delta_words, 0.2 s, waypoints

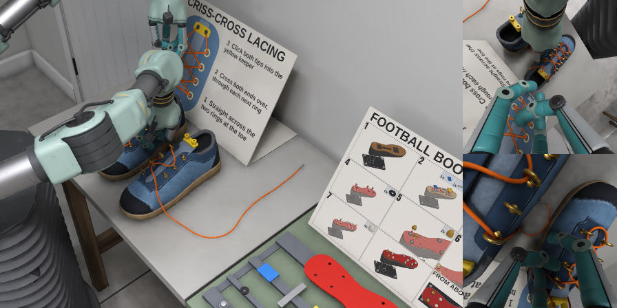R -172 937 1003, -10 99 9, -76 -13 64, 30, tips 0 24 115, 19 11 147, -20 11 146. L -157 773 1119, -10 93 -35, -80 -28 -52, 21, tips 0 -28 102, 12 -7 147, -12 -6 147. Base. Camera 1000, 0 70 72, 100 0 0

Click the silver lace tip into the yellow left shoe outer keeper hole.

R left 4 away 4 open 1t500500500i500500500m499500500 L open 1t500500498i500500500m500500500 B500500500
